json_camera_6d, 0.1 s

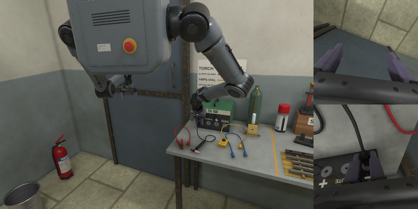R 293 124 1257, 24 72 65, -89 -11 45, 20. L -211 -40 1424, 6 94 34, -96 -4 29, 94. Base. Camera 1379, -6 -94 -34
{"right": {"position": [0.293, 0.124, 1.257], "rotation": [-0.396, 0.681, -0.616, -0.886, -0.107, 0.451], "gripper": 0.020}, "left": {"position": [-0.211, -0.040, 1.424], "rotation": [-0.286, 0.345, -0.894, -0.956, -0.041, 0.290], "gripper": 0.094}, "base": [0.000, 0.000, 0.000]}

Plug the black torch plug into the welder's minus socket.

{"right": {"position": [0.298, 0.119, 1.267], "rotation": [-0.392, 0.692, -0.606, -0.887, -0.108, 0.449], "gripper": 0.000}, "left": {"position": [-0.211, -0.040, 1.424], "rotation": [-0.286, 0.345, -0.894, -0.956, -0.041, 0.290], "gripper": 0.094}, "base": [0.000, 0.000, 0.000]}
